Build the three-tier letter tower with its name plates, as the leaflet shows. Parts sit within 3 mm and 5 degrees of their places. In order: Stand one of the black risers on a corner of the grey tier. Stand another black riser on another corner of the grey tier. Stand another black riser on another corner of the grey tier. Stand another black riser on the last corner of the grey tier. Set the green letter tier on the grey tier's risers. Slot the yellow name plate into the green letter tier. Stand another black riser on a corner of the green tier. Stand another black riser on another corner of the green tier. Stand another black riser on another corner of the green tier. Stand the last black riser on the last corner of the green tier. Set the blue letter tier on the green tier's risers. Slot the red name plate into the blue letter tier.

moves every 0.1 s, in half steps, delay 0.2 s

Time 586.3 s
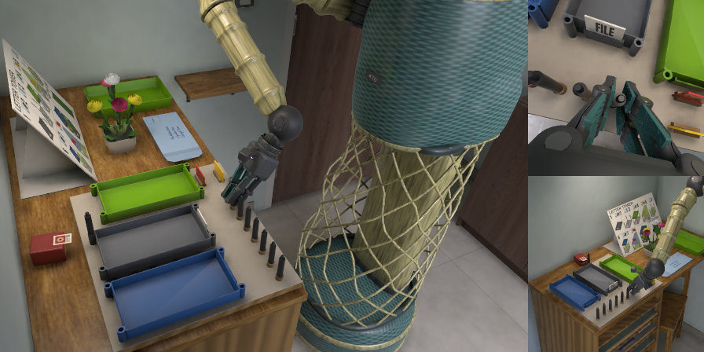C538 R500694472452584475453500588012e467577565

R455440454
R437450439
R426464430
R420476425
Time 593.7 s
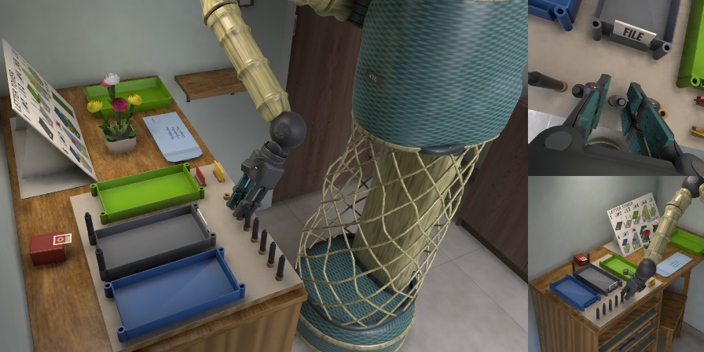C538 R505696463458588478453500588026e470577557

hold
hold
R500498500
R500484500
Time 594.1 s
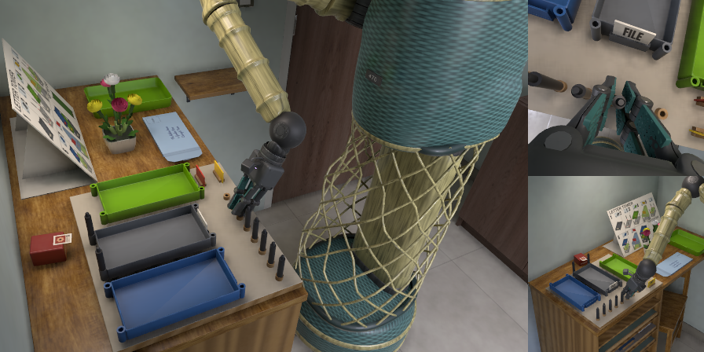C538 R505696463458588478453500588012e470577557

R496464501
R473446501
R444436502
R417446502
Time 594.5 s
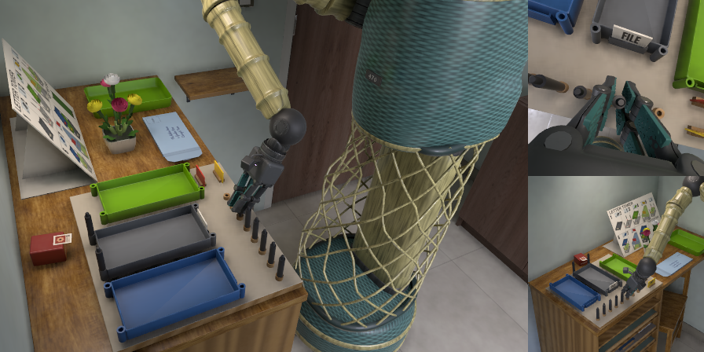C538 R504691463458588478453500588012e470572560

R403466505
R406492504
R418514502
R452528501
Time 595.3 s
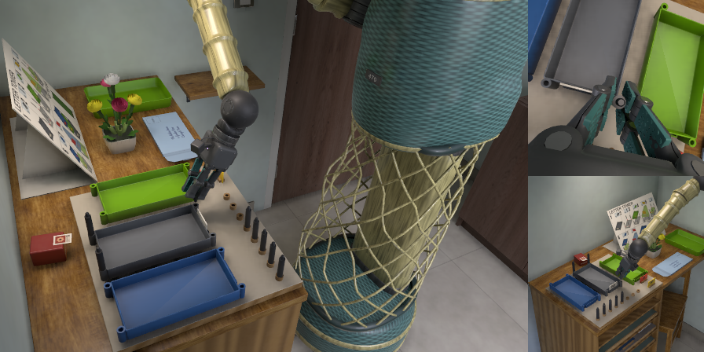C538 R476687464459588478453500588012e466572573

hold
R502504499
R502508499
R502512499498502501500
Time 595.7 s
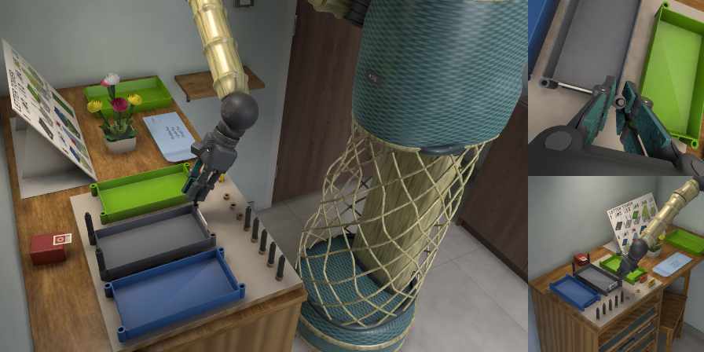C538 R476687464459588478453500588012e466572573

R500516500
R500518500500500500500
R500520500
R500530500
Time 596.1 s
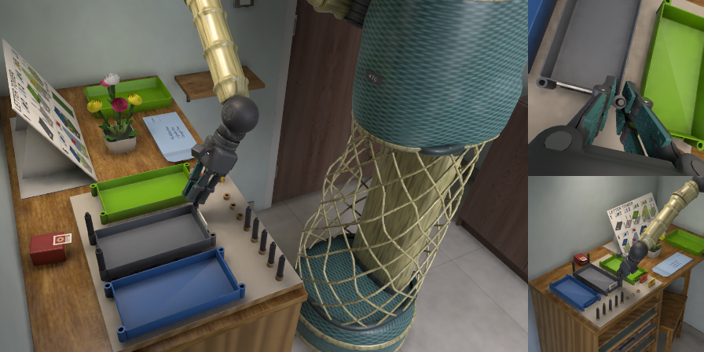C538 R476689464458588478454500589012e466573572

R500534500
hold
R500520500
R500510500
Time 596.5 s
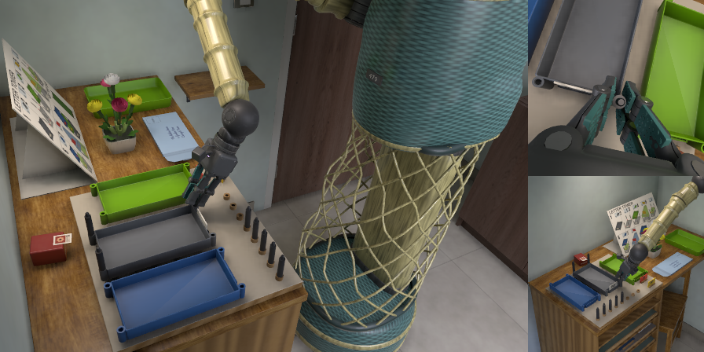C538 R476691464457588478453500589012e466574572

R500498500
R500496500
hold
hold
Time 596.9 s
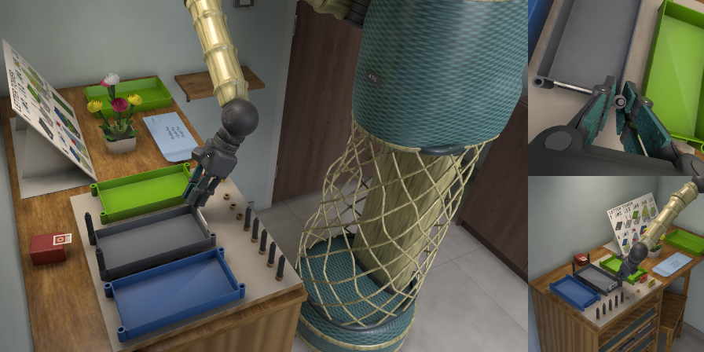C538 R476691464458588478453500588012e466574572

R502496499500500500514
hold
hold
hold
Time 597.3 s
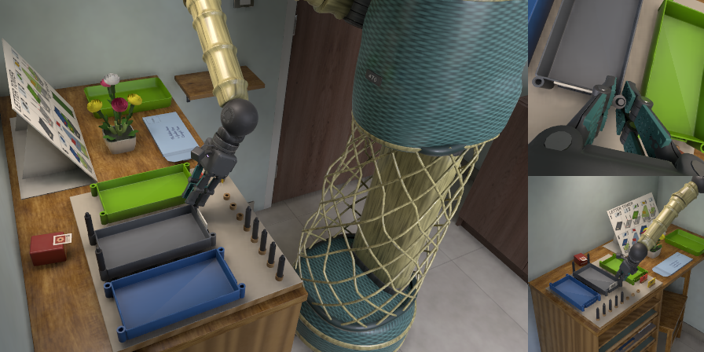C538 R476691464459588478453500588017e466574572

R500492500
R500478500
R502454499
R508426497e507462521
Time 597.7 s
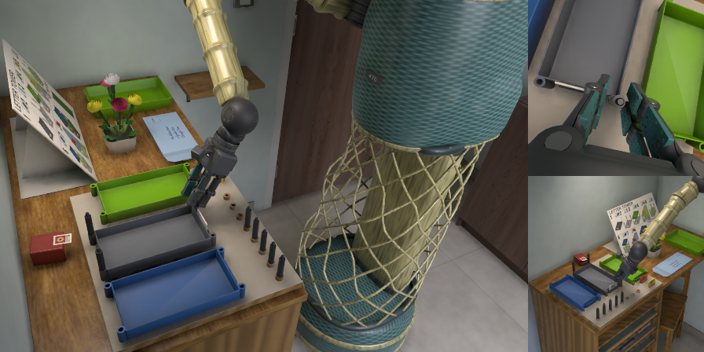C538 R476689464459588478453500588026e466572573

R525416494
R548422486
R570446477
R587474471501500502500
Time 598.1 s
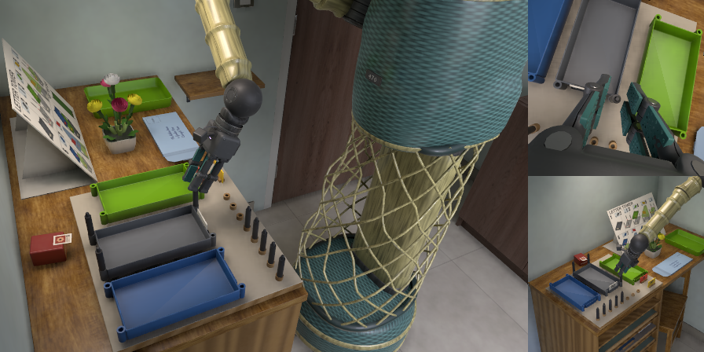C538 R480674463458588478453500588026e469563575

R593506469
R589534470
R576558475498500501500
R557576481
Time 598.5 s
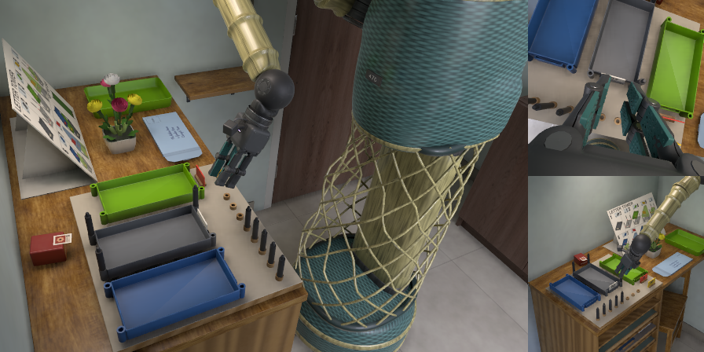C538 R499670457458588478453500588026e474561561

R537586490
R518586496
R504570499
R500546500
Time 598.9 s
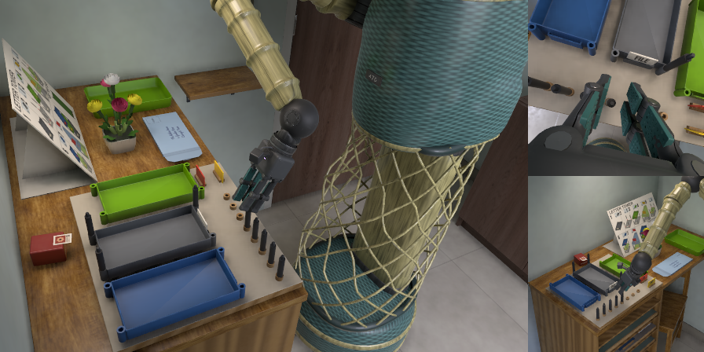C538 R510687454457588477453500589026e475572549

R501524502
R502508499
hold
hold
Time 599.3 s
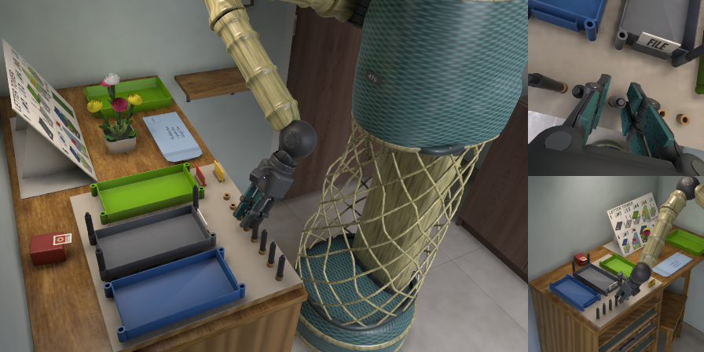C538 R510696454457587477453500588026e475577547

hold
R501498502500500500473
R499498503
R499500503
R500498500
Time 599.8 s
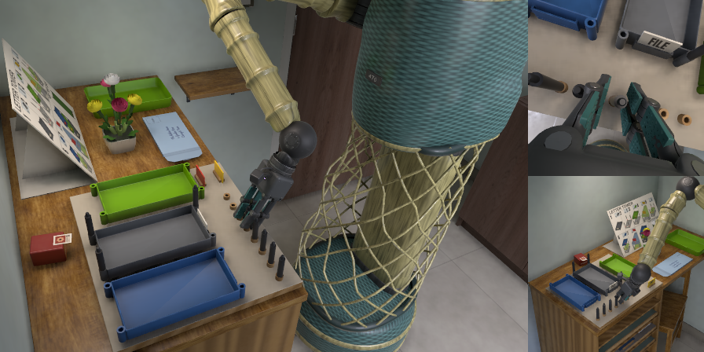C538 R510696454457588477453500588023e475576547

R502486499
R497470497
R480454485
R458444470
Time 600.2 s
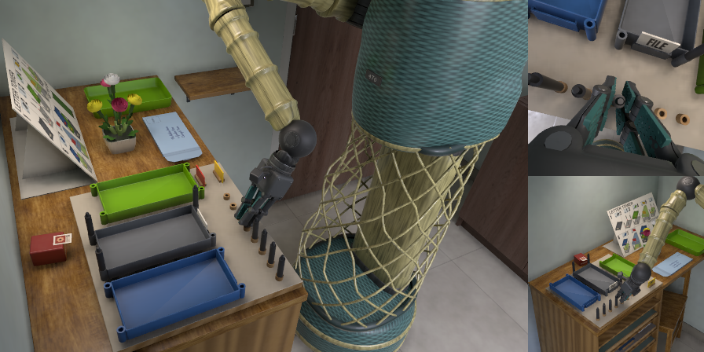C538 R510694454457588477453500588012e475574548

R439450455
R430462447
R436488452
R444510459
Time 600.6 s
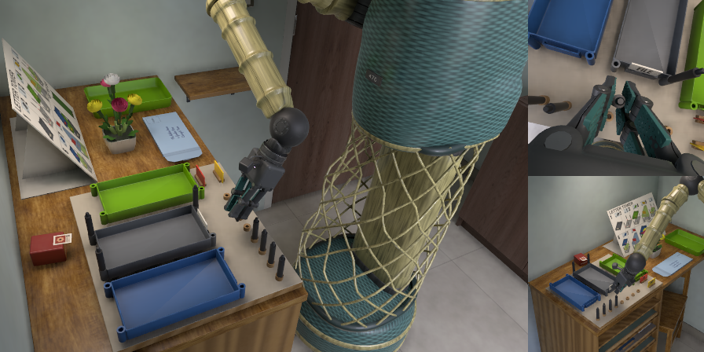C538 R499683446458588478453500588012e475570551

R467522475
R489522491
R500514500
R503506501
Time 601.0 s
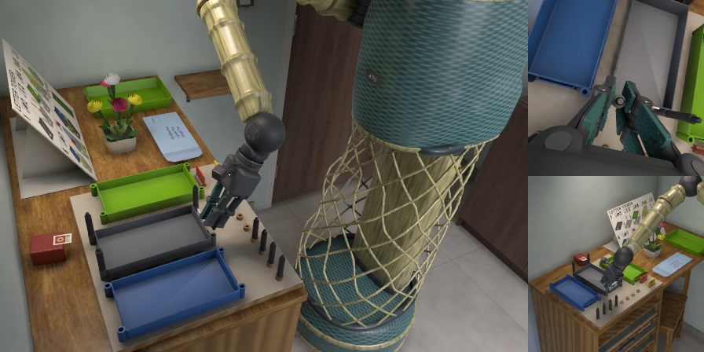C538 R490685439458588478453500588012e475574549

hold
hold
R500504500
R500510500498500501500
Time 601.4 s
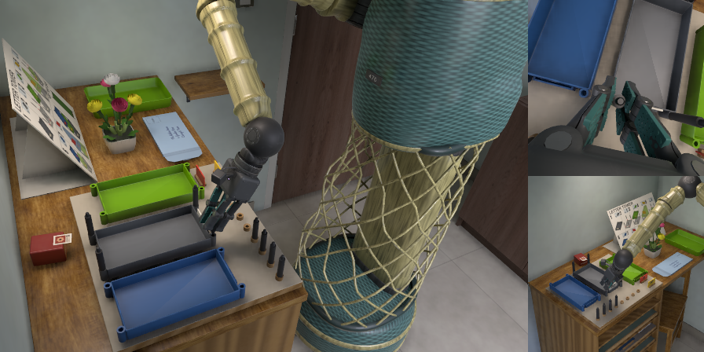C538 R490687439457588477453500588012e475574548

R500514500
R500516500
R500518500
R500524500
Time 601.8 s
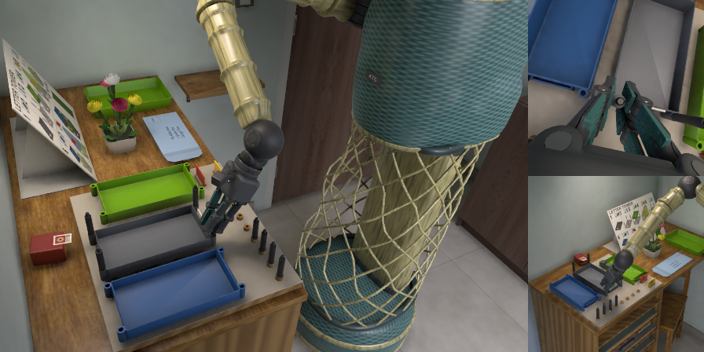C538 R490689439457587476453501588012e475576548

R500530500
R500536500
R500528500501500497500
R500524500
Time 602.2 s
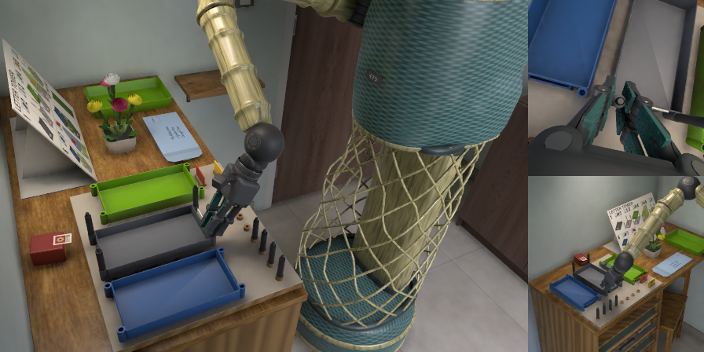C538 R490691439456587476453501588012e475577547

R500512500
R500500500
R500498500
hold
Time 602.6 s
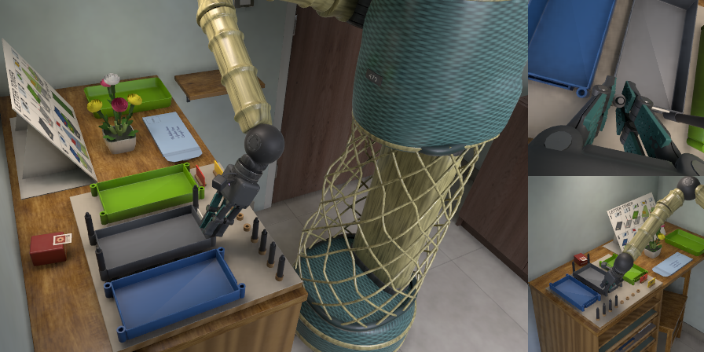C538 R490691439457587476453501588012e475577547

hold
R502498499500500500511
hold
R500498500
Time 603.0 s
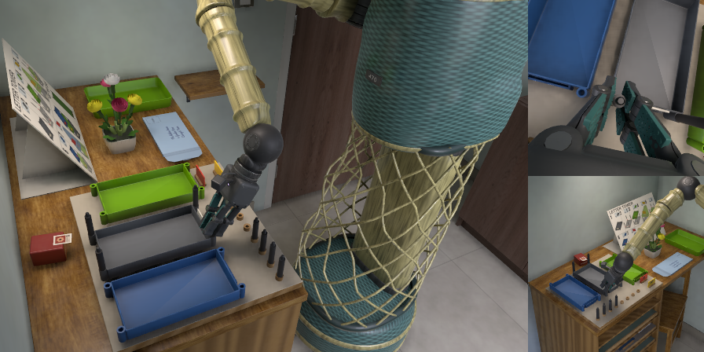C538 R490691439457587477453501588012e475577548

hold
R500492500
R502478499
R502452499
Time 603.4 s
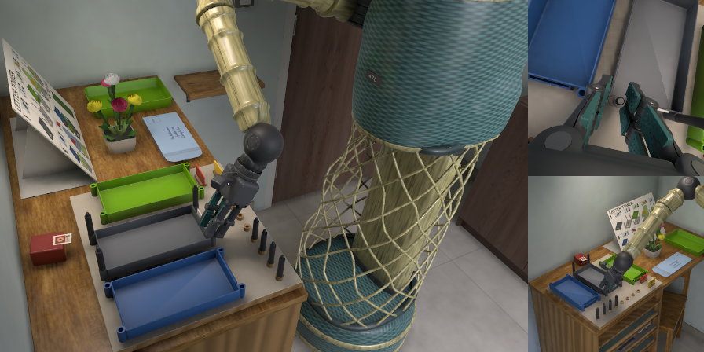C538 R490690439457587477453501588023e475576548

R501424502
R486418515
R462434538
R438462561501500497500
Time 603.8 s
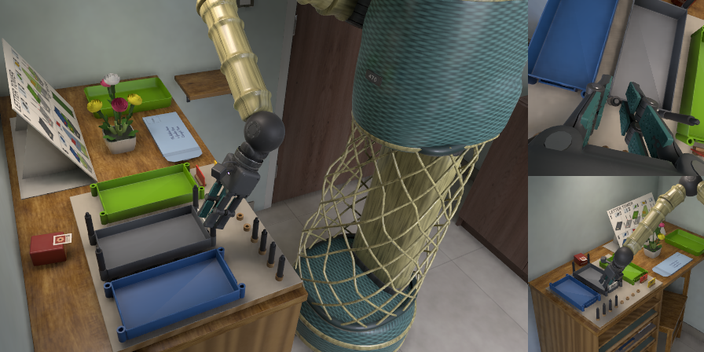C538 R490678439457587476453501588023e475567553

R427482571
R425498573502500499500
R427502571e475506582
R429508572502500499500
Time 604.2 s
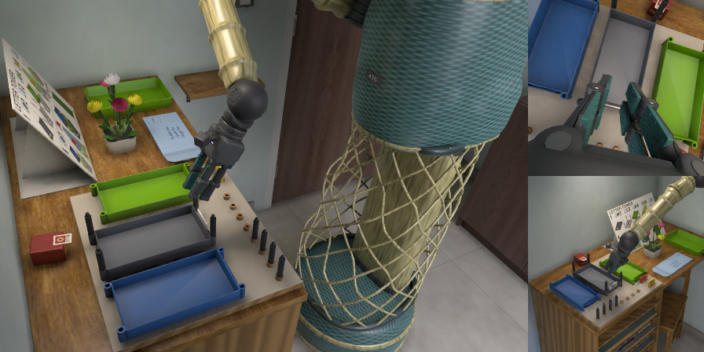C538 R476671453458588477453501588023e470564571

R427514573
R425516571502500499500
R427518571
R430520569
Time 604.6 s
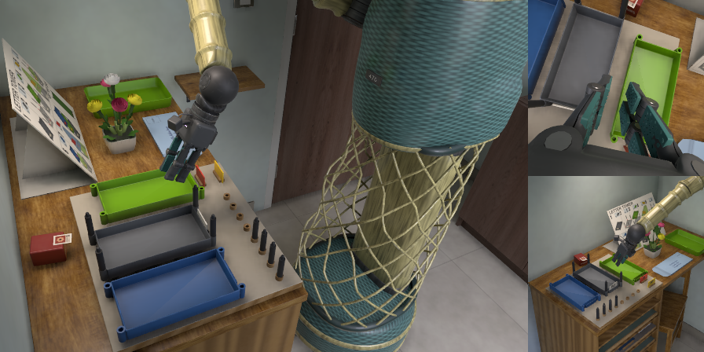C538 R460673468459588478453501588023e465566589

R430526569
R435530564
R441536557
R456534544
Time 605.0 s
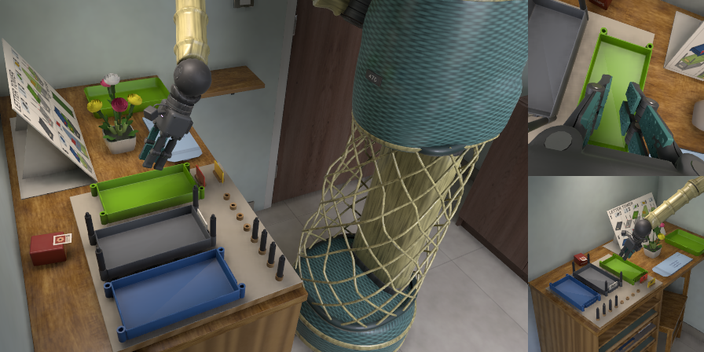C538 R444678483459589478453500588023e463570604

R477526525
R491518509
hold
hold
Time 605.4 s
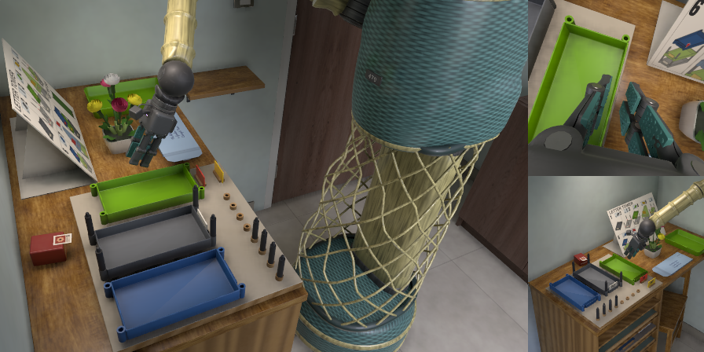C538 R436685492459589478453500588023e462574609

hold
hold
hold
hold
hold
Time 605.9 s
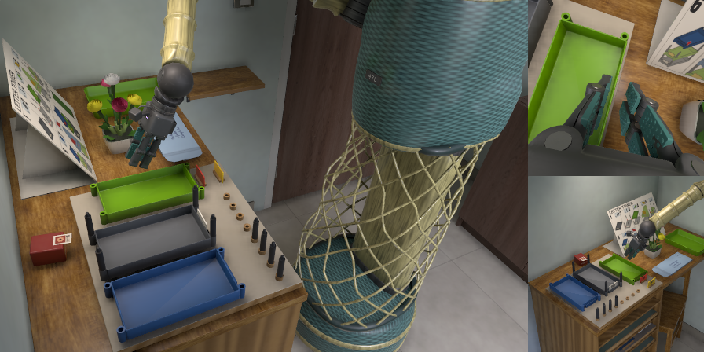C538 R436685491459588478453500588023e462574609

R501498497
hold
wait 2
R500514500
R500530500
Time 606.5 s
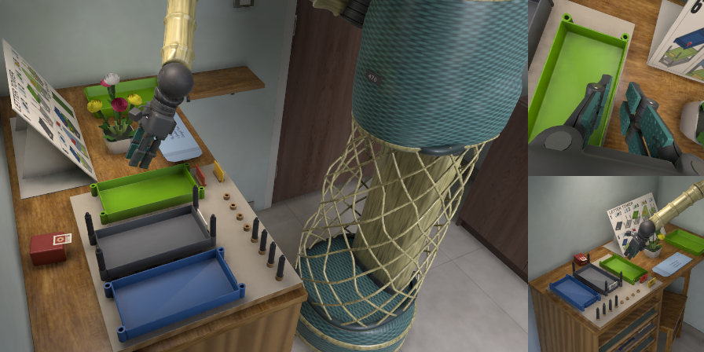C538 R436685491459588478453500588023e462574609

R500546500502500499500
R499552498
R500544500
R502528499
